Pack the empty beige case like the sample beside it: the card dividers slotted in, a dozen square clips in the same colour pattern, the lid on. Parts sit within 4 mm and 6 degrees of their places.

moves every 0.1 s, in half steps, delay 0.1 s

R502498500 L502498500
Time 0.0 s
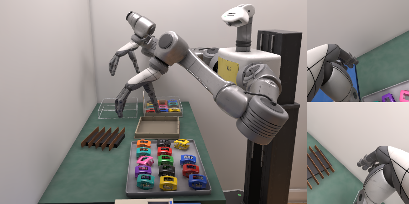C517 R464571610500600500402500481104t509490633i525612635m507613635r489613631e495552696 L487578486500600500598500520104t509510633i525388635m507387635r489387631e570570439

hold
Rr500489501
Rr499455493
Ri501500500r499436468
Rr500445443
Rr501474448
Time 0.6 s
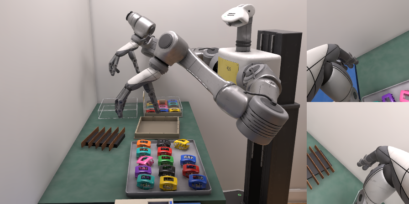C517 R464571610500600500402500481104t509490633i525612635m507613635r488569624e495552696 L487578486500600500598500520104t509510633i525388635m507387635r489387631e570570439

Rr501495471
hold
hold
R502494502r500500499 L502494502
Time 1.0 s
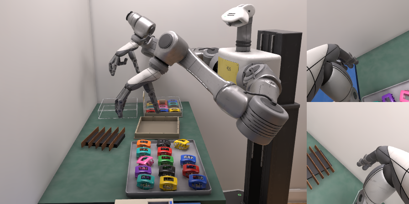C517 R464571610500600500402500480104t509490633i526612635m507613635r489543572e495552696 L487578486500600500598500520104t509510633i525388635m507387635r489387631e570570439

R502484502e500488500 L502482502e496488501
R502470502e500474500 L502468502e496472501
R504456501e498464498 L504456501e496464501
R504456501e498464498 L504458501e496466501
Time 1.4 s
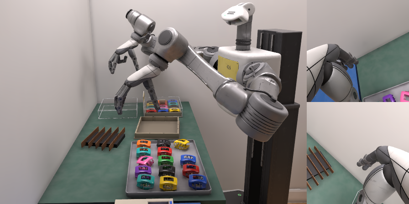C517 R464567610500600500402500480104t509490633i526612635m507613635r489543571e495549696 L486574486500600500598500520104t509510633i525388635m507387635r489387631e570566439

R502464500e498470498 L502464500e495470503
R502470502e498474500 L502468502e496472501
R502466502e498468500 L502464502e496468501
R502460502e498460500 L502458500e498462502
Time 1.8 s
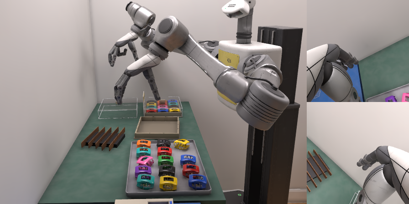C517 R464559610500600500402500480104t509490633i526612635m507613635r489543571e495541695 L487566486500600500598500520104t509510633i525388635m507387635r489387631e570559439

R504452501e498456498 L504454501e496458501
R504454501e498458498 L504454503e496458501
R502458500e498460498 L502456502e496460501
R502460502e498462500 L500458500e496462501
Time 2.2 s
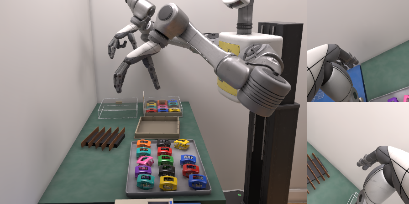C517 R464549610500600500402500481104t509490633i526612635m507613635r489543571e495532695 L487557486500600500598500520104t509510633i525388635m507387635r489387631e570549439

R502462502e500464500 L502464500e500464502
R502474502e500472502 L504474503e500472500
R502488500
hold
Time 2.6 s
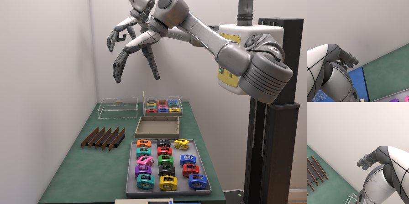C517 R464542610500600500402500481104t509490633i526612635m507613635r489543571e495524696 L487549486500600500598500520104t509510633i525388635m507387635r489387631e570541439

hold
hold
L502496500
hold
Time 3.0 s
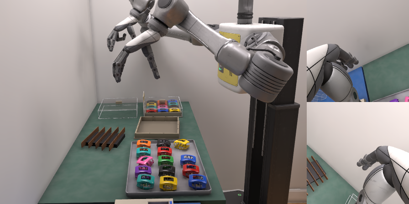C517 R464542610500600500402500480104t509490633i526612635m507613635r489543571e495523696 L487549486500600500598500520104t509510633i525388635m507387635r489387631e570541439

B499506502
B499516505
B498527508
B496537511
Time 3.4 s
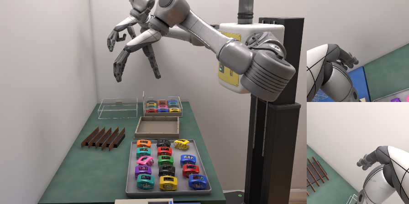C517 R464542608500600500402500480104t509490633i526612635m507613635r489543571e496523692 L488549484500600499598500520104t509510633i525388635m507387635r489387631e572541435

R506496491 B495547513
B495555515
B494560517
B493563519
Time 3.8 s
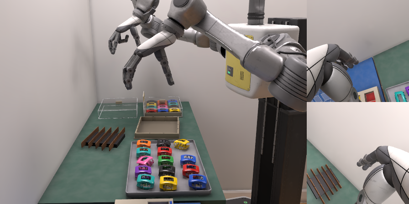C517 R470542582500600500403500476104t509490633i526612635m507613635r489543571e498523668 L498549459500600500597500524104t509510633i525388635m507387635r489387631e585541415

B493565520
B494564519
B494562518
B494558517
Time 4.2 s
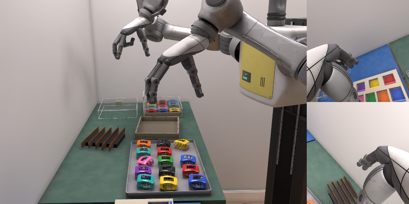C517 R480542547500600500404500470104t509490633i526612635m507613635r489543571e502523635 L515549426500600500596500530104t509510633i525388635m507387635r489387631e603541387

B495552516
B496544513
B497534510
B498524507
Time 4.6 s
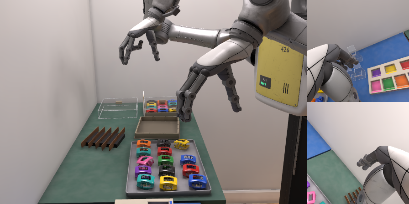C517 R489542518500600501406500466104t509490633i526612635m507613635r489543571e507523608 L530549399500600501594500534104t509510633i525388635m507387635r489387631e620541365

B499513504
hold
hold
hold
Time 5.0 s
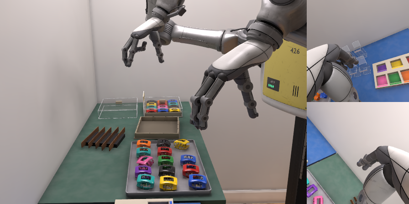C517 R492542510500600500406500465104t509490633i526612635m507613635r489543571e509523600 L535549391500600500594500535104t509510633i525388635m507387635r489387631e625541358

hold
hold
hold
hold
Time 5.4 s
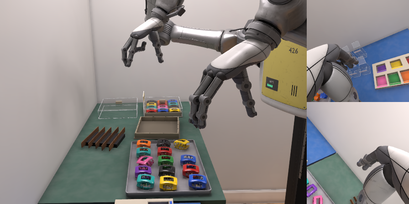C517 R492542510500600500406500465104t509490633i526612635m507613635r489543571e509523600 L534549392500600500594500535104t509510633i525388635m507387635r489387631e625541359

hold
R499498506t501504501i500498501m500498500
R498498510500502500500t501507501i500494501m500495500e506490511
R492498519500506502500t502510500i500491500m500492500e514476523
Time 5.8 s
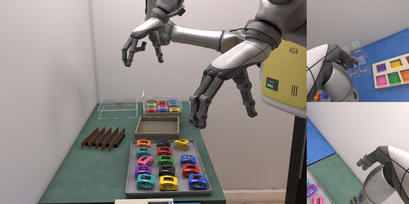C517 R492542511500600500406500465104t509491633i526612635m507612635r489543571e509523600 L534549392500600500594500535104t509510633i525388635m507387635r489387631e625541359

R486498530500508502500t502510500i500492499m500490500
R480498541498510502500t502510500m500489500
R475500544498512502500t502510500i500495499m500489500
R475498546500512502500t502511500i500493500m500489500
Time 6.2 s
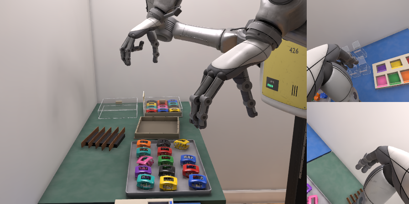C517 R488542516499600500405499470082t511503634i526601635m506601635r489543571e512520607 L535549392500600500594500535104t509510633i525388635m507387635r489387631e625541359

R477498546500512502500t502511500i500490500m500489500
R477498546500514502500t502510500i500489500m500489500
R475498546500514502500t502510500i500489500m500489500
R475498546500512502500t501509500i500489500m500489500
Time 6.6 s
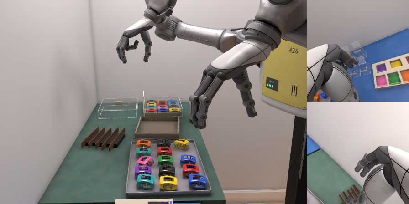C517 R482542526498600499402498480057t513516634i526591635m506587635r489543571e517520614 L534549392500600500594500535104t509510633i525388635m507387635r489387631e625541359

R475500546502512502500t501508500i500489500m500488500
R475498544502512502500t501508500i500489500m500488500
R475502544500512502500t501509500i500489500m500489500
R477524544500514502500t501509500i500489500m500495500
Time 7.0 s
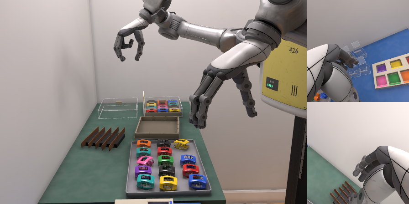C517 R476542536497600500401497489032t515526634i526577635m506573635r489543571e521519620 L534549392500600500594500535104t509510633i525388635m507387635r489387631e625541359

R477550546500514502500t501504500i500495500m500496500
R475588546502512502500t500502500i500495500
R475618546502512502500t500499500i500499500m500499500
R475632544499512504500t501509498i499495499m500495498r500500499
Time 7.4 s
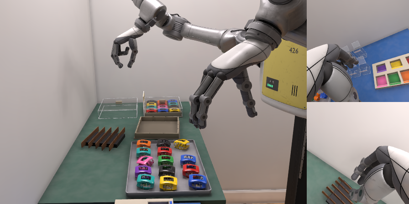C517 R470553546496600500400496499017t516533634i526567635m506566636r489543571e526523627 L534549392500600500594500535104t509510633i525388635m507387635r489387631e625541359

R475634544499512504500t500500501i500499500m500499500r501500500
R477632544499514504500t500501500m500499500
R477634544500514502500t500508498i499495499m500496499r500500499
R475634544500512502500t500501500i500501500m500501500r499500500
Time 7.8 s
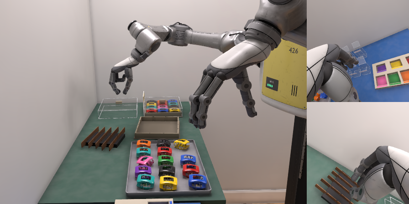C517 R464583556494600500401494508012t516536634i525565635m506564635r490543571e530532633 L534549392500600500594500535104t509510633i525388635m507387635r489387631e625541359

R475634542501512504500t500499500i500501500
R481628537501510504500r500500501
R484616529500508502500
R490580518500506502500
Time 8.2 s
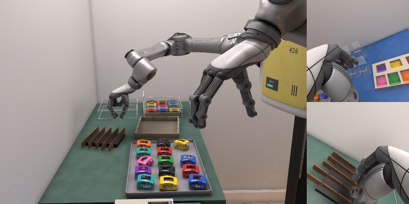C517 R459612565493600501402493517012t516537634i525565635m506565635r489543571e532544634 L534549392500600500594500535104t509510633i525388635m507387635r489387631e625541359

R496544507
R500516502500502502500
hold
hold
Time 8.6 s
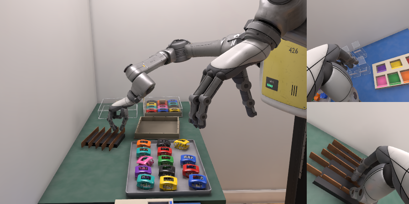C517 R457625568493600501402492520012t516536634i525565635m506565635r489543571e532550633 L534549392500600500594500535104t509510633i525388635m507387635r489387631e625541359

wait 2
R502496498
hold
R502496498
hold
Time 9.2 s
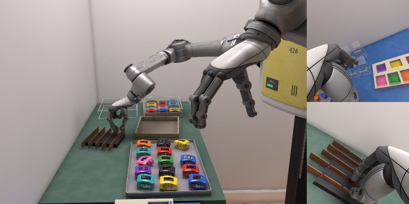C517 R457624567492600501402492520012t516536634i525565635m506565635r489543571e531550633 L534549392500600500594500535104t509510633i525388635m507387635r489387631e625541359

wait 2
R502504500
R504514501
R504528503
R504536503
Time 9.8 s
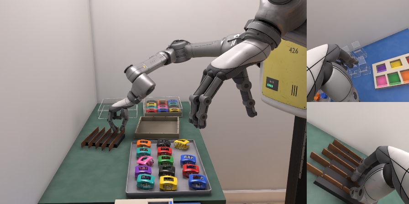C517 R457626567492600501402492520012t516536634i525565635m506565635r489543571e531551633 L534549392500600500594500535104t509510633i525388635m507387635r489387631e625541359

R502528500
R502516498
hold
hold
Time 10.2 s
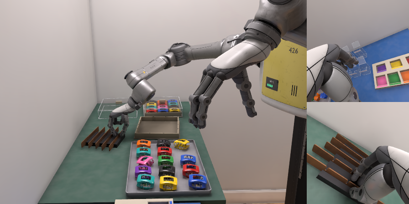C517 R457632567492600501402492520012t516536634i525565635m506565635r489543571e531554632 L534549392500600500594500535104t509510633i525388635m507387635r489387631e625541359

hold
Rt500502500i500497500m500498500
Rt500503500i500496500m500496500
Ri500496500
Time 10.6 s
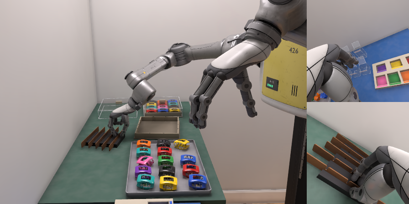C517 R458632567492600501402492520012t516536634i525565635m506564635r489543571e531554632 L534549392500600500594500535104t509510633i525388635m507387635r489387631e625541359

Rt500498500i500496500m500496500
Ri500496500m500496500
Ri500495500m500496500
Ri500495500m500496500
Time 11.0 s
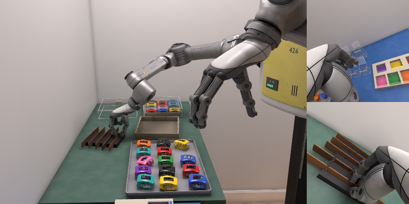C517 R458632567492600501402492520007t516536634i525559635m506559635r489543571e531554632 L534549392500600500594500535104t509510633i525388635m507387635r489387631e625541359

Rt500503500i500499500m501500500
Rt501509498i499498498m500498498r500500498
Rt501510498i499497498m500497498r500500497
Rt501507498i499498499m500498499r500500497
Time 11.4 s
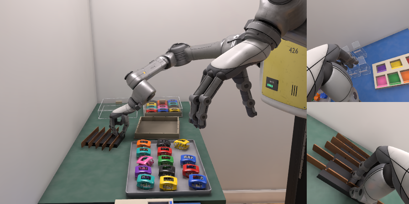C517 R458632567492600501402492520004t516537634i525556635m507557635r489543571e531554632 L534549392500600500594500535104t509510633i525388635m507387635r489387631e625541359

Rt500506499r500500497
Rt500505499r500501498
Rr500501498
Rt500505498
Rt500505498
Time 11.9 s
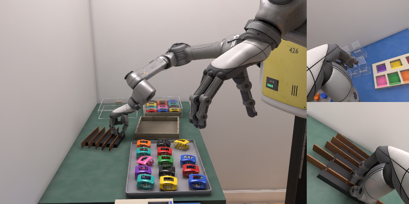C517 R458632567492600501402492520001t517538634i525556635m507556634r489544566e531554632 L534549392500600500594500535104t509510633i525388635m507387635r489387631e625541359

Rt500505498
Rt500505498
Rt500505499
Rt500505499i500498499
Rt500505499i500497499m499498499r500500499
R502498500t500506499i500496499m499497499
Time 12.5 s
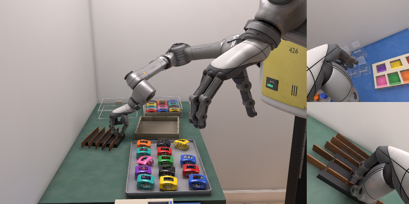C517 R457632567492600501402492520000t517540633i525556635m507556634r489544566e531554632 L534549392500600500594500535104t509510633i525388635m507387635r489387631e625541359

R502494500t500507498m499496499r500501498
R502482500t500508497i499495498m500495498r500501498
R502468500t500510497i498494498m500494498r500501498
R502456500t501511496i498493497m500494497
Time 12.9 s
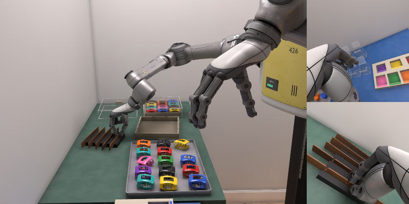C517 R457631568492600501402492520000t517541633i526555635m506556635r489545564e531553632 L534549392500600500594500535104t509510633i525388635m507387635r489387631e625541359

R504452501t501512496r500500498
R516460513500498500500t501514495i498492497m499494497r500501498
R535478531500496500500t501515495r500501498
R559492554500494500500t501515495
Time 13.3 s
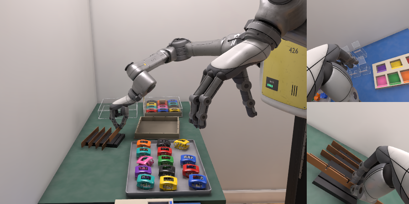C517 R459622569492600501402492519000t517541633i525555635m507555634r489546562e533547634 L534549392500600500594500535104t509510633i525388635m507387635r489387631e625541359

R581498575500492500500t501514495m500493497r500500499
R596502590500490500500t501514495
R604504594498490498500t501514495m500493496
R597506586498490498500t501514495
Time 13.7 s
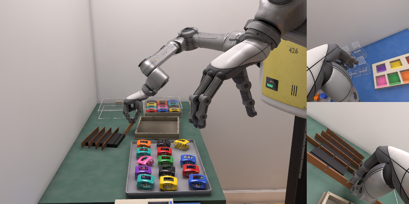C517 R475622584491600501401491513000t517541633i525555635m507555635r489546561e547533646 L534549392500600500594500535104t509510633i525388635m507387635r489387631e625541359

R581508575500492498500t501514495
R559506554500494498500t500514495
R535504531500496498500t500514495m499494497
R518502514t500514495
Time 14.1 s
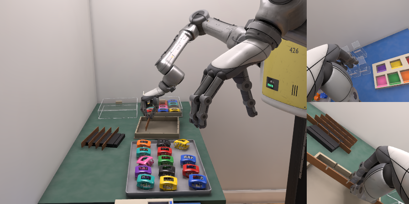C517 R492623600492600500401492507000t517541633i525555635m507554634r489546561e560516650 L534549392500600500594500535104t509510633i525388635m507387635r489387631e625541359

Rt500514495
R502498500t500514495
Rt500514495
Rt500514495
R502500500t500514495
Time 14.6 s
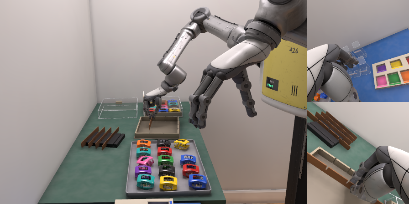C517 R494623602493600500400493506000t517541633i525555635m507555635r489546561e561514650 L534549392500600500594500535104t509510633i525388635m507387635r489387631e625541359

R502502502498498500500t500514495
R502510502498496500500t500514495
R502518502498496500500t500514495
R502522502t500514495
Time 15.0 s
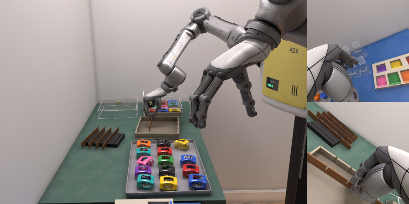C517 R494625602493600499400493505000t517541633i525555635m507555635r489546561e561514650 L534549392500600500594500535104t509510633i525388635m507387635r489387631e625541359

R502522500t500514495
R502522498t500514495
R502522500t500514495
R502518500t500514495
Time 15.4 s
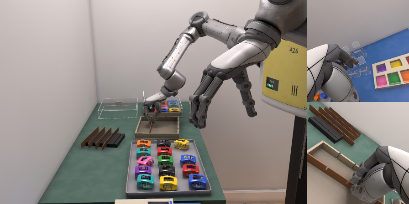C517 R494631602493600499400493504000t517541633i525555635m507555635r489546561e559519650 L534549392500600500594500535104t509510633i525388635m507387635r489387631e625541359

R502510500t500514495
R502502500t500514495
Rt500514495
Rt500514495i498491496
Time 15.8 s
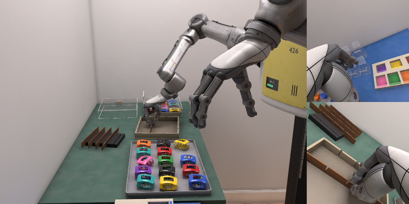C517 R494633602493600499400493504000t517541633i525555635m507555635r489546561e559521651 L534549392500600500594500535104t509510633i525388635m507387635r489387631e625541359

Rt500514495
Rt500514495
Rt500507498i499496499m500497499
Rt500501500i499500500m500500501
Rt500499500i500501500m500501500
hold
R502500500t500499499i500501499m500501499
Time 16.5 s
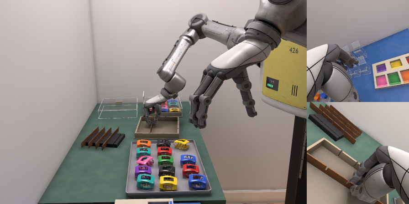C517 R494633602493600499400493504000t517540634i525556635m507556635r489546561e559521651 L534549392500600500594500535104t509510633i525388635m507387635r489387631e625541359

Ri500501500m500501500
Rt500497500i500504500m500503500
Ri500503500
Ri500504500m500504500r500499503
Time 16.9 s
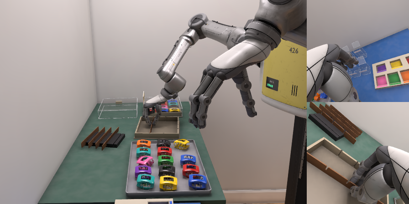C517 R494633602493600499400493504004t517538633i525558635m507558635r489546561e559521651 L534549392500600500594500535104t509510633i525388635m507387635r489387631e625541359

Ri500504500m500505500r500499506
R502496500r500499506
R502494500t500501501r500499506
R502486498r500499505
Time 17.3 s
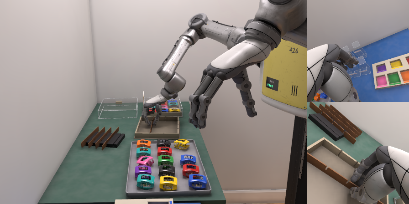C517 R494633602493600499400493504010t516537634i525563635m507563635r489545566e559521651 L534549392500600500594500535104t509510633i525388635m507387635r489387631e625541359

R502476498r500499504
R502466500t500499500i500502500m500502500
R502460498
R493464493
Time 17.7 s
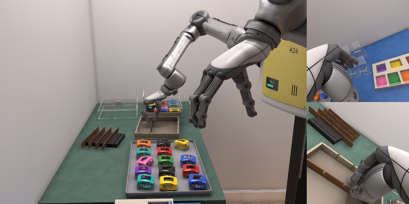C517 R494627602493600499400493504011t516537634i525564635m507564635r489544571e560517650 L534549392500600500594500535104t509510633i525388635m507387635r489387631e625541359

R481476484500502500500
R457488469500504500500
R431494448500506500500
R413498434500510500500
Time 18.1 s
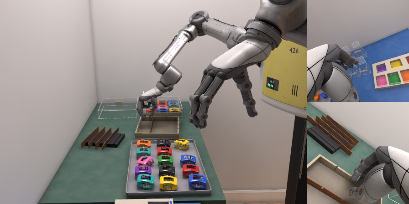C517 R487623597493600499400493506013t516536634i525565635m507565635r489544571e559518650 L534549392500600500594500535104t509510633i525388635m507387635r489387631e625541359

R402500426502510502500
R401502423502510502500e419596454
R401502423502510502500
R410500429502510502500
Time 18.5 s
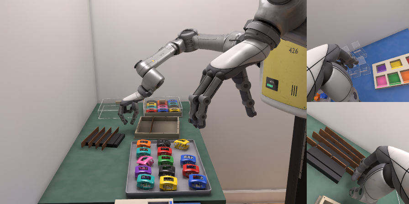C517 R465624581493600500401494514013t516536634i525565635m507565635r489544571e544538644 L534549392500600500594500535104t509510633i525388635m507387635r489387631e625541359

R428502441502508502500
R449502459501506504500
R472500478
R489498494
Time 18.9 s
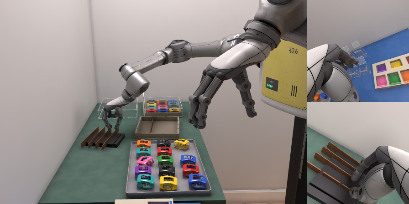C517 R451624569493600501402493519013t516536634i525565635m507565635r489544571e531550632 L534549392500600500594500535104t509510633i525388635m507387635r489387631e625541359

R500498500
R502500500
R502500500500502500500
hold
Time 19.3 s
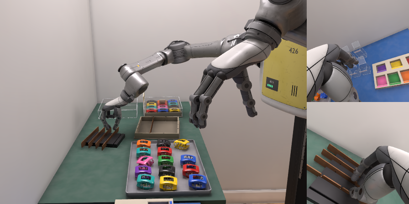C517 R450625569492600501402492519013t516536634i525565635m507565635r489544571e530551631 L534549392500600500594500535104t509510633i525388635m507387635r489387631e625541359

hold
R504504501
R506514501
R506526501500498500500
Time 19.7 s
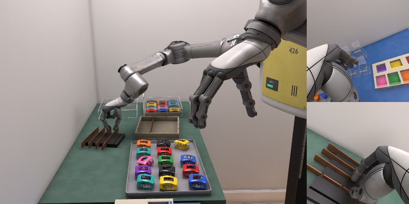C517 R450626569492600501402492520013t516536634i525565635m507565635r489544571e530551631 L534549392500600500594500535104t509510633i525388635m507387635r489387631e625541359

R504534501
R502528500
R502516500
R502506500
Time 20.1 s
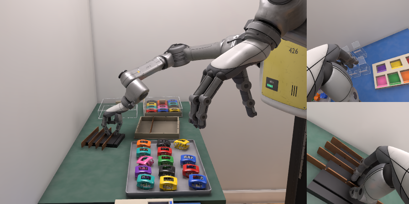C517 R450632569493600501402492519013t516536634i525565635m507565635r489544571e530555630 L534549392500600500594500535104t509510633i525388635m507387635r489387631e625541359

hold
hold
Rt500501500m500499500
Rt501505500i500496500m500496500
hold
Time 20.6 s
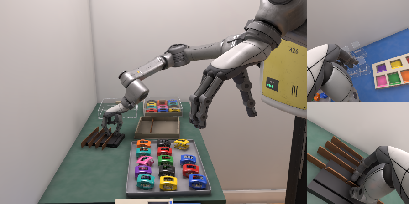C517 R450632569493600501402492519012t516537634i525565635m507565635r489544571e530555630 L534549392500600500594500535104t509510633i525388635m507387635r489387631e625541359

Rm500496500
Rt501504500i500496500m500496500
Rt501504500i500496500m500496500
Rt501504500i500496500m500496500
